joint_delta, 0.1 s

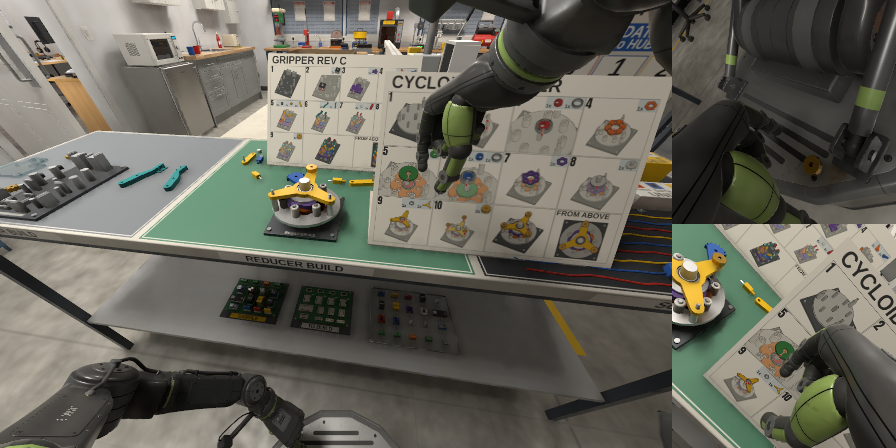R joints 117 41 -64 115 93 -107 68, 380 -131 1052, 0 0 -100, 99 11 0, 25, tips 15 19 124, 15 75 125, 7 44 74, -10 40 66, -21 39 59. L joints 34 35 -106 76 102 -29 -101, 187 134 327, 1 0 -100, 50 86 1, 65, tips 15 8 124, 15 -100 125, 6 -43 74, -10 -40 66, -21 -39 60. Torso joints 224. Base. Head 0 41. Camera 105 0 1201, 75 0 -66, 0 -100 0

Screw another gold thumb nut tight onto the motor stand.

R500500500500500500500499t500501500i500501501m500500500r500500500l500500500 L492496508491509497482481t500487498i500513496m500500500r500500500l500500500 B500500500 E501500
